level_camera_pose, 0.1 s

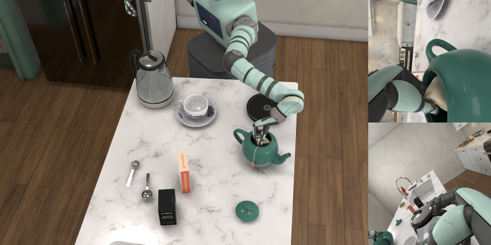R -243 1222 1727, 79 18 -59, -61 4 -79, 81, tips 13 -10 103, 18 89 104, 3 90 105. L 212 1431 1130, -14 82 -56, 97 0 -24, 0, tips 7 -35 105, 15 -44 106, 5 -38 53. Camera 1540, -4 75 65, 100 5 0
R439806682579518441439504421081t500500500i500500500m500500500 L553858533486582444597500476000t500500500i500500500m500500500

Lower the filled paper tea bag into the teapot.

R439806682579517441439504421081 L554860533486582444597500476000t506487496i501511496m500500499
